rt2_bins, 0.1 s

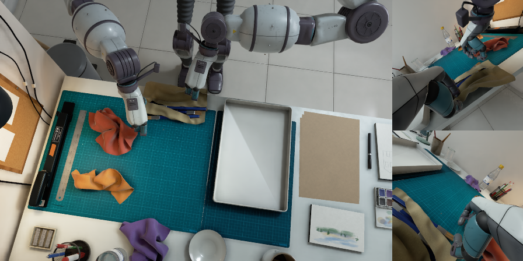R 607 -153 25, -4 -1 -100, 97 22 -4, 13, tips 24 35 133, 26 82 136, 9 54 93. L 466 12 47, 3 -7 -100, -99 11 -3, 0, tips 22 -50 151, 29 -69 154, 6 -69 153. Base. Camera 924 78 1038, -29 -3 -96, -14 99 1

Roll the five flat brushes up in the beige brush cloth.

0 128 128 128 127 128 128 227 128 128 128 128 128 128 128 128 128 128 128 128 128 128 128 255 128 128 128 128 128 128 128 128 128 128 128 128
